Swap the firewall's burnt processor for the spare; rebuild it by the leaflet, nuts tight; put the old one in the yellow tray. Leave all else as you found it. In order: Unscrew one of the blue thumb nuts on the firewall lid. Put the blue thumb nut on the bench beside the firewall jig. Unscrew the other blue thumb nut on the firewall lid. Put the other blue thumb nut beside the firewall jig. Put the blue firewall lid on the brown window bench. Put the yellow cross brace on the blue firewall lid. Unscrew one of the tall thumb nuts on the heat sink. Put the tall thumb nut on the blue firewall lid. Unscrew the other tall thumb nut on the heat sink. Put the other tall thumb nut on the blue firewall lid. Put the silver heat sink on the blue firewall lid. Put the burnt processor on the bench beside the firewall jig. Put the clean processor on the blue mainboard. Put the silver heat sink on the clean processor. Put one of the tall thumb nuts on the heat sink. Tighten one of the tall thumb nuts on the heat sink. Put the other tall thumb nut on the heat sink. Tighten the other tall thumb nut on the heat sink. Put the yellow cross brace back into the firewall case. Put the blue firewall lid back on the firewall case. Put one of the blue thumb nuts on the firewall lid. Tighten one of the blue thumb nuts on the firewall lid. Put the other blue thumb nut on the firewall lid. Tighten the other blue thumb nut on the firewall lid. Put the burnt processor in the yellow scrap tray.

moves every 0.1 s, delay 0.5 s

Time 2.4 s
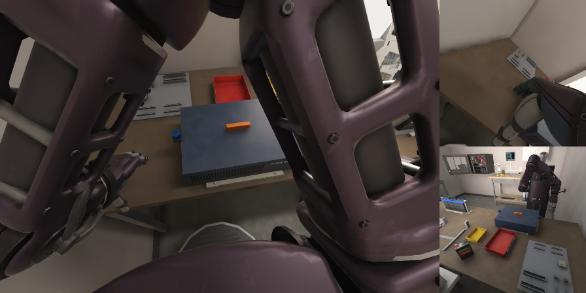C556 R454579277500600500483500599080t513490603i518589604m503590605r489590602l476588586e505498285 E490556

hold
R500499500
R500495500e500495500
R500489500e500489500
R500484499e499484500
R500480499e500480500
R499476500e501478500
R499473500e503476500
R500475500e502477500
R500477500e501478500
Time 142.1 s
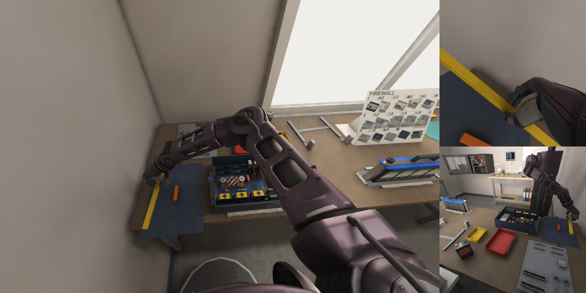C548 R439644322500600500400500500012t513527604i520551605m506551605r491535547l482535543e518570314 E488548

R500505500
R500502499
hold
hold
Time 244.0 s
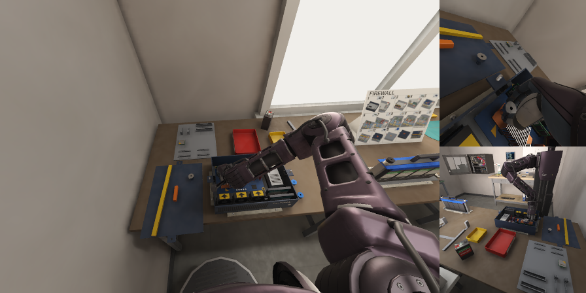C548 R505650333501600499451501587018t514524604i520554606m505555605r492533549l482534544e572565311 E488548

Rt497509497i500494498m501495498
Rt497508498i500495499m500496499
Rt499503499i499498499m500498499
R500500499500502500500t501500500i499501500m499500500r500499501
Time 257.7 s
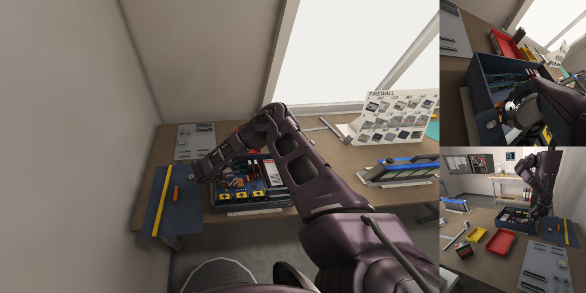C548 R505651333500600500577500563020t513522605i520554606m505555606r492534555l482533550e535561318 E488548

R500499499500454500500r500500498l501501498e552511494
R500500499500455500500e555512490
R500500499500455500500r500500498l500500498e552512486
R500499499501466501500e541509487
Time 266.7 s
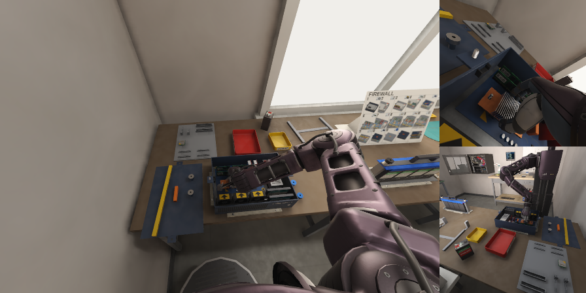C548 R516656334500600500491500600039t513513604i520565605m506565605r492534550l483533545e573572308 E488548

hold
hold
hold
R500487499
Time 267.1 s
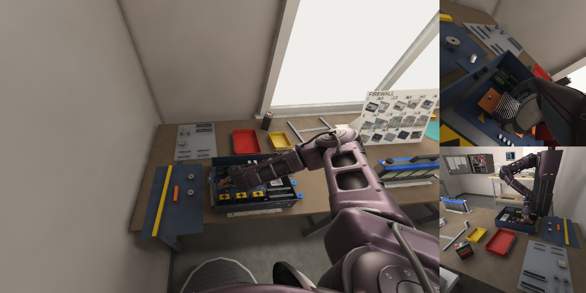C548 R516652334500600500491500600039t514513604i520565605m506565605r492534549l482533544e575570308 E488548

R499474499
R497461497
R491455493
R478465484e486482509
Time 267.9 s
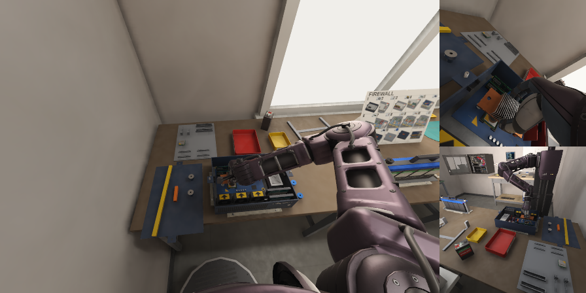C548 R515638333499600500491500600039t513512605i520564605m506564605r492535547l482534543e578562308 E488548

R455499467e415470506
R456499467e420478496
R456499467e427484489
R455501467e432490483
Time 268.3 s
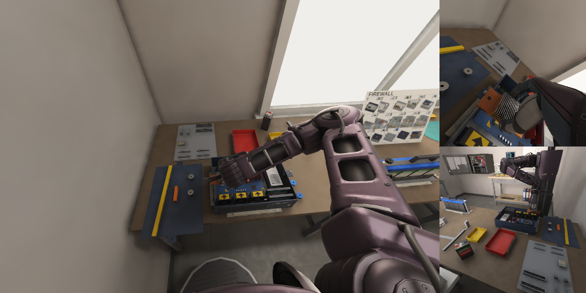C548 R500631323500600500491500600039t513512605i520564605m506564605r492535547l482534543e557556317 E488548

R457506468e440500480
R468522477e456519483
R482539487e475536491
R493549495e491548495
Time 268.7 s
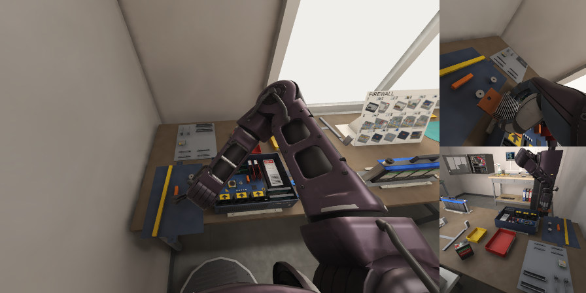C548 R482631309500600500491500600039t513512605i520564605m506564605r492535547l482534543e523546317 E488548

R499549498e500551496
R501539499e504542496
R501528499e506531497
R501517499
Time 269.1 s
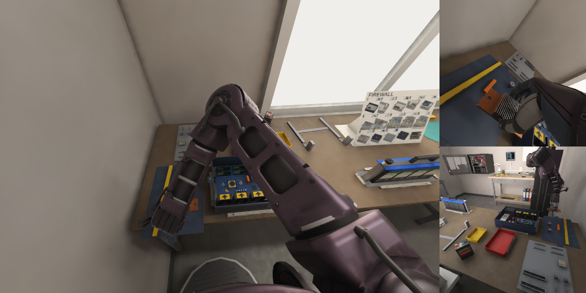C548 R467638299500600500491500600039t513512605i520564605m506564605r492535547l482534543e505553311 E488548

R501511500t502516497m499492498r500501499l500501500
R500505500
hold
hold
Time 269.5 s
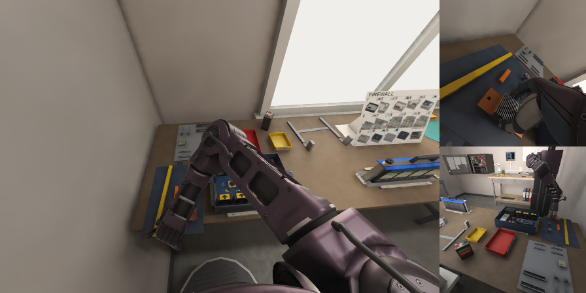C548 R465657298500600500491500600039t513512605i520564605m506564605r492535547l482534543e505570309 E488548

hold
hold
hold
R501500499
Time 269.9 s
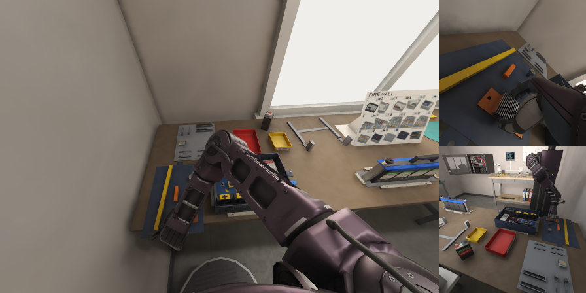C548 R466661298500600500491500600039t513512604i520564605m505564605r492536547l482535543e506573308 E488548

hold
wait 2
Rt500508499i499496499m500496499
Rt500501500i500500501m500499500
Rt500498500i500502500m500502500
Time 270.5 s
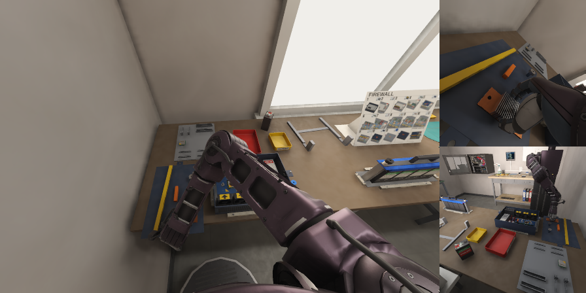C548 R466661298500600500491500600039t514512604i520564605m505564605r492536547l482535543e506573308 E488548

Rt500496500i500504500m500504500
R499500499500499500500t500493500i500509500m500509500r500500501l500500501
Ri500507500m500507500r500498505l501498502
Rt499497500r500499504l500499504e503502501
R500499499t499500500l500499503
R500492499r500500502
R500484500l500500501e496484502
R500476500r500500502l500500501e492473502
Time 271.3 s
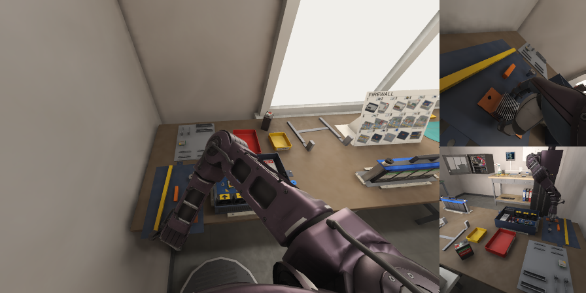C548 R466661298500600500490500600052t514506605i520572606m505571605r492536548l482534543e506573308 E488548

R499472499l500500501e493470502
R499474499r500499503l501500503e496472502
R500479500
R500488500r500500502
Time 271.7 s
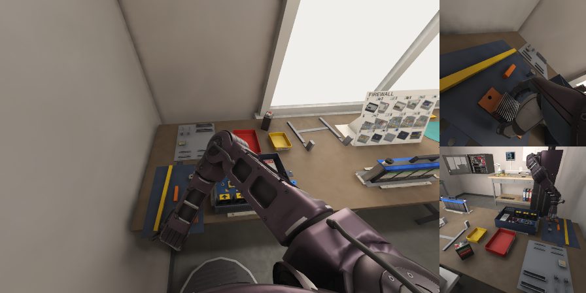C548 R466659298500600500490500600056t513505605i520573605m505573605r492534552l482533547e506571309 E488548

hold
R500500499
hold
hold
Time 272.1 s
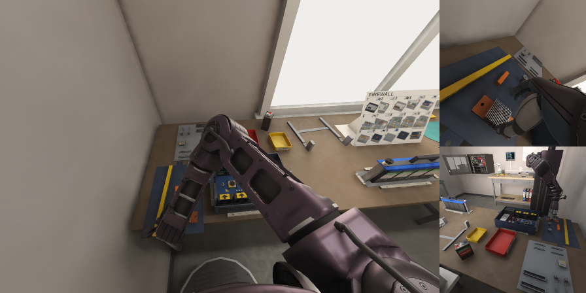C548 R466649298500600500490500599056t513505605i520573605m505573605r492534555l482533549e504560310 E488548

Rt500499500i499502500m500496499
Rt500494500i497508500m499482492
Rt500488500i494512500m499470477
Rt500487499i494512499m500470466
Rt500491498i496507498m502483468
hold
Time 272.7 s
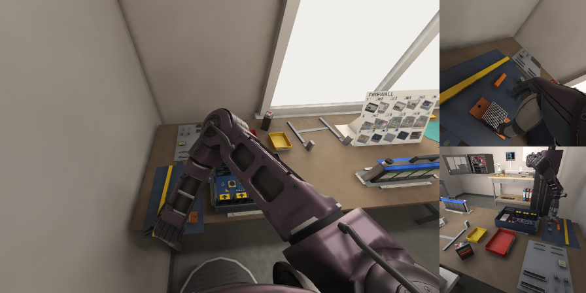C548 R466647298500600500490500600056t513505605i520574605m505573605r492534556l482533550e504559310 E488548

hold
Rt500499500m500500497
Rm500500499
hold
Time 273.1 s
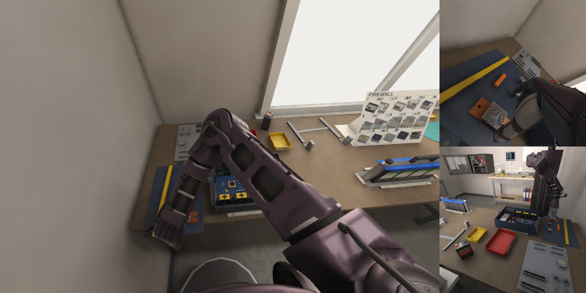C548 R466647298500600500490500600058t513492604i514588604m505539576r492534556l482533550e504559310 E488548

hold
R500487499t500505501i499496500e499488500
R501474500t500510499i499489494
R508465506t500512494i500490490e510467504
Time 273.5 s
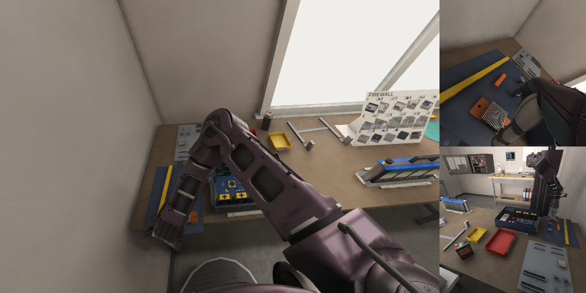C548 R466647298500600500490500600059t513489603i513586605m505537562r492534556l482533550e504559310 E488548

R518464513t500513488i501492487e524464509
R531476522t500511488i500496491e540475514
R541490530t500503499i500497499m500500499r500500499l500500499
R546499533t500500499i500497498m500500499l500499500
R546501533t500501499i500499499
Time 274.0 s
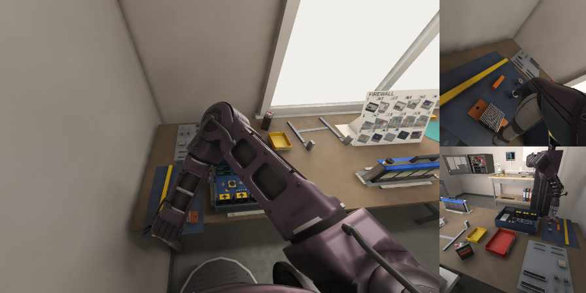C548 R467639298500600500490500600046t513497604i512575604m505537563r492534556l482533550e507550311 E488548

R545500532t500506497i501496498m500500499r500500499l500500499e561498505
R545499532500501499500t500500498i500500499m500500501r500500501l500501500e562500500
R545500532t500501499i500499499m500500501r500500501e565504495
R544502532t500499499i500501500e567513489
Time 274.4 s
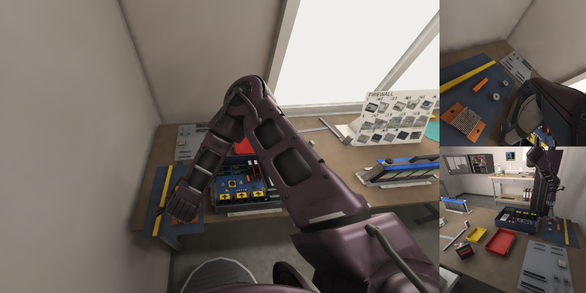C548 R480631309499600500490500599032t513508595i513570594m505537562r492534555l482533550e526543317 E488548

R539513528i500501500e560527487
R530527521e546539488
R516541513
R505548504e512555491
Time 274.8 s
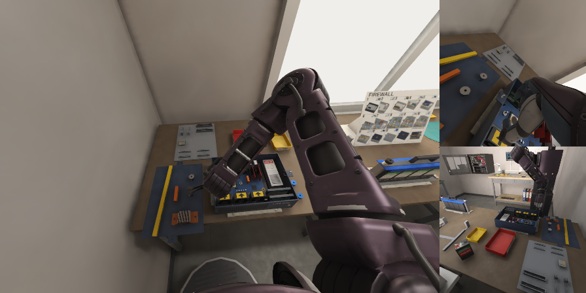C548 R499631322500600500491500600028t513511592i513567592m505537562r492534555l482533550e552542317 E488548

R498544499e509555489
R500533498e505540490
R500517499e500517496
R499506499
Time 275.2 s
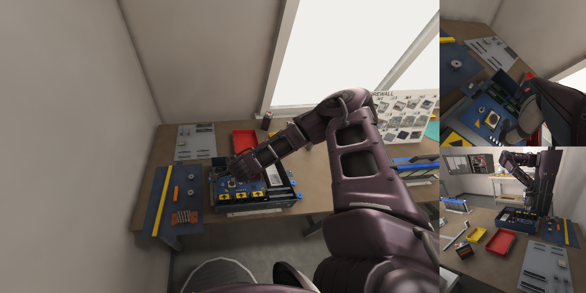C548 R514640334500600499491501600029t513510591i513568592m505537562r492534556l482533550e570556312 E488548

hold
R498499499
hold
hold
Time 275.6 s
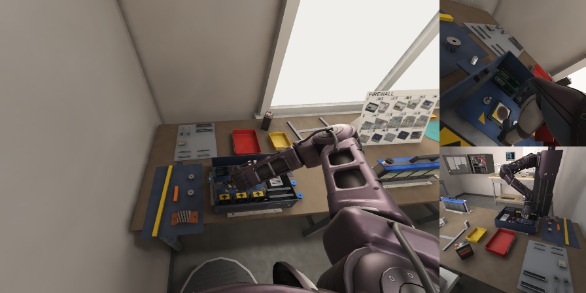C548 R515656334501600499491501600029t513510591i513568591m505537562r492534556l482533550e572572309 E488548

R498499499
hold
hold
hold
R499507499
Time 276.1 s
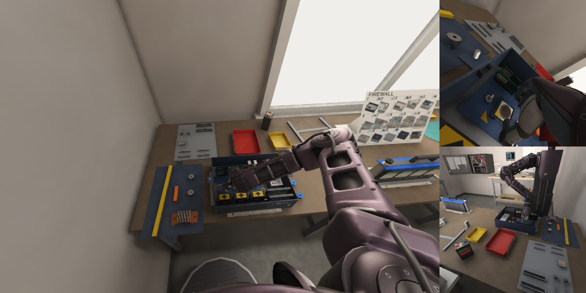C548 R515656334500600500491500600029t513510591i513568591m505537562r492534556l482533550e572572309 E488548

R499514499500501500500
R499516500
R499513500501501500500
R500507499
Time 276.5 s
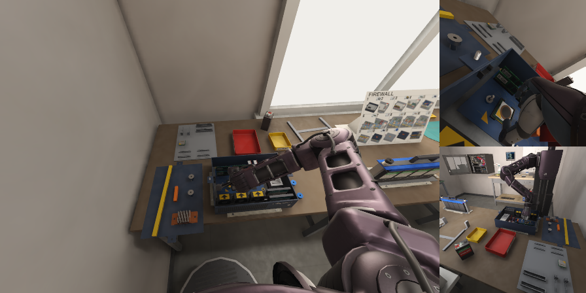C548 R515656334500600500491500600029t513510591i513568591m505537562r492534556l482533550e572572309 E488548

R500502499
hold
hold
hold
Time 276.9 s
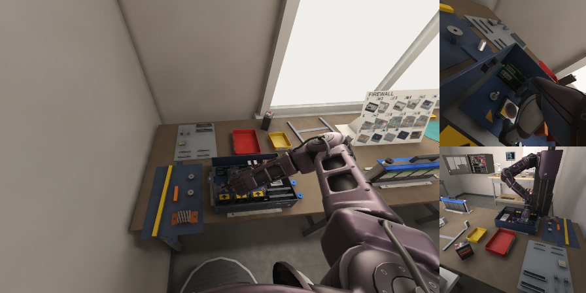C548 R515662334500600500492500600029t513510591i513568591m505537562r492534556l482533550e570577309 E488548

hold
hold
R500501500
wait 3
Rt500506500i500495500
hold
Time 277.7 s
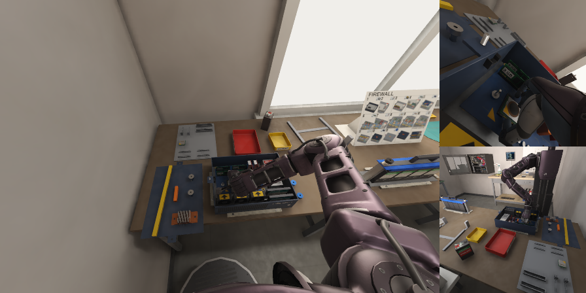C548 R515663334500600501492499600029t513510591i513568591m505537562r492534556l482533550e570577309 E488548

Ri501495500
Ri501495500
R499499499t500497500i501495500
Rt500498499i500499499
Rt500502499i500498499m500500499r500500499l500500499
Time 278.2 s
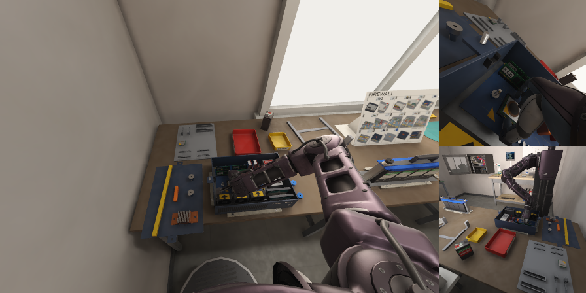C548 R515663334500600501492499600023t513514591i513564592m505537562r492534556l482533550e570577309 E488548

Rt500504499i500497499m500500497r500500497l500500498
Rt500504499i500496499
Rt501504499i501495499m500500497r500500498l500500498
Rm500500497r500500498l500500498
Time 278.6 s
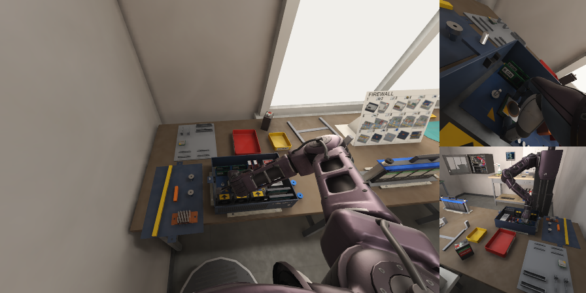C548 R515663334500600501492499600023t513513591i514561592m505537562r492534556l482533550e570577308 E488548

R499498500t500504499i501494498r500500498
R499496500t500505499i501493498m500500497r500500498l501501498
R499494499
R499491499m500500498r499500498l500501498
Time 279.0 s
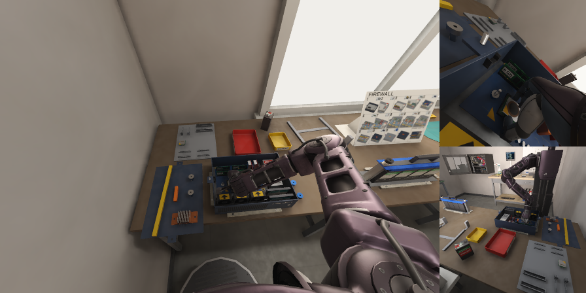C548 R515663334500600500492500600021t513515591i514561591m505537559r492534553l482533548e570577309 E488548

R499488499
R499489499m500501498r500501498l500500498e502491502
hold
hold
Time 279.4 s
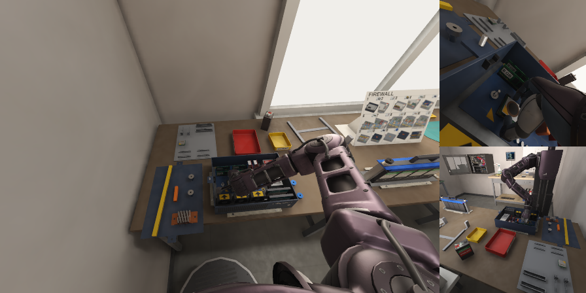C548 R515662334500600500492500600020t514516591i514560592m505537556r492534551l482534546e571576308 E488548

hold
R500487500m500500499r499501499l500501499
R500473500
R499458499e511472501
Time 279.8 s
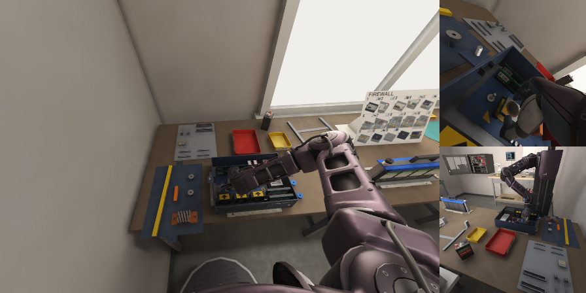C548 R515658334500600501492499600021t514516591i514560592m505538554r492535548l482534544e571574309 E488548

R500450500e512466500
R511451505499501500500
R524460510
R537477516500502500500
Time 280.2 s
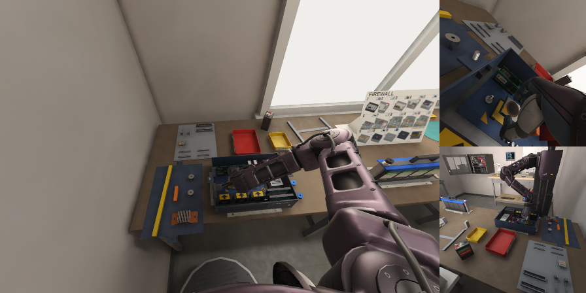C548 R515653334500600501492499600021t514516591i514560592m505538553r491535547l482535543e573571309 E488548

R547491521500503500500
R551498524500504500500
R552500525500504499500
R552500525500504499500
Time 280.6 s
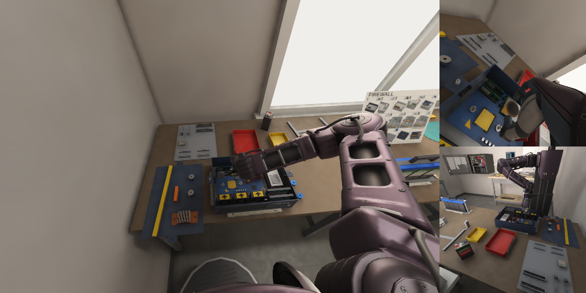C548 R520634336500600500493500600021t514516591i514560592m505538552r491536547l482535543e582558306 E488548

R552499524501503500500
R551499523501503500500
R552499523500504500500e512504484
R552499524500504499500
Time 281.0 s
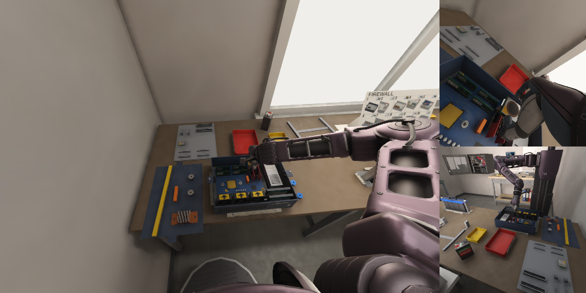C548 R540632346500600500498500600021t514516591i514560592m505538552r491536547l482535543e594555296 E488548

R551501524500504499500
R548507523501503500500
R543516520501503500500
R527533513
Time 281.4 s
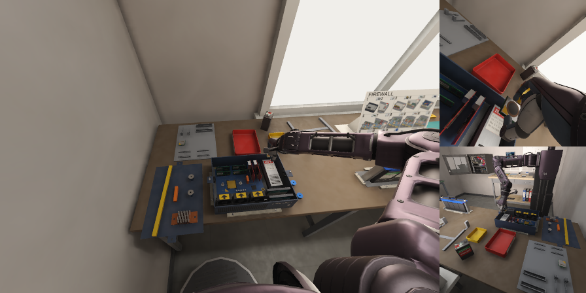C548 R563631356500600500503500600021t514516591i514560592m505538552r491536547l482535543e601556288 E488548

R510548505
R501555500
R498554498
R498544498
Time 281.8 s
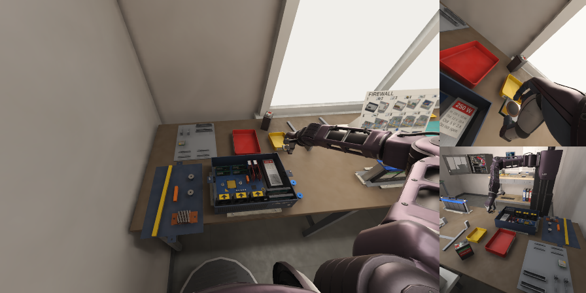C548 R583635366499600500508500600021t514516591i514560592m505538552r491536547l482535543e601557288 E488548

R498532498
R499520499
R499512499
R499505499
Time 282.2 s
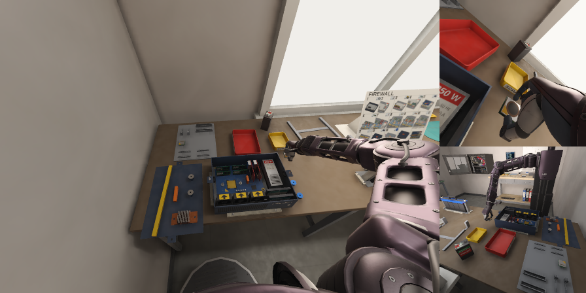C548 R587656367500600500508500600021t514516591i514560592m505538552r491536547l482535543e594569294 E488548

hold
hold
Rt499503499i500497499
R499500499t500499500i500499500
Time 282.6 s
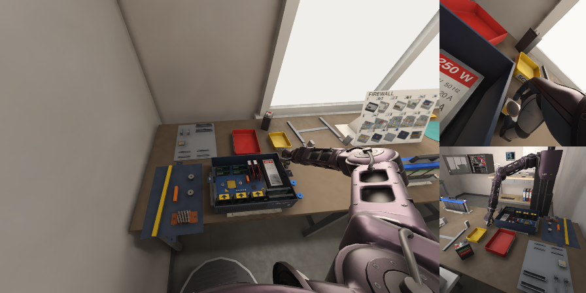C548 R586666367500600500508500600021t514516591i514560592m505538552r491536547l482535543e589576296 E488548

Rt500498500i500502500
Rt499495500i500504500
R499500499500499500500t499493501i499509500m500499502r500500501l500499501
Rt499496500m500499506r500499504l501497503
Ri499504500m500498506r500499503l500499504
Rm500500505r500499505l500499503
Rm500500504l500501503
